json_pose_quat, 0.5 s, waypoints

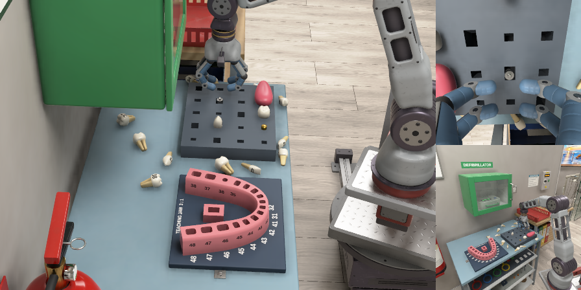R 430 -494 68, 0 0 -100, 37 -93 0, 29, tips 18 -23 131, 18 22 131, -18 22 131, -18 -22 131. Base. Camera 1925 143 1100, -73 -32 -60, -41 91 3
{"arm": {"position": [0.430, -0.494, 0.068], "rotation": [0.001, 0.982, 0.190, -0.001], "gripper": 0.029, "thumb": [0.018, -0.023, 0.131], "index": [0.018, 0.022, 0.131], "middle": [-0.018, 0.022, 0.131], "ring": [-0.018, -0.022, 0.131]}, "base": [0.000, 0.000, 0.000]}

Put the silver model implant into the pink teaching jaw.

{"arm": {"position": [0.432, -0.496, 0.041], "gripper": 0.025, "thumb": [0.018, -0.021, 0.130], "index": [0.018, 0.020, 0.130], "middle": [-0.018, 0.020, 0.130], "ring": [-0.018, -0.020, 0.130]}}
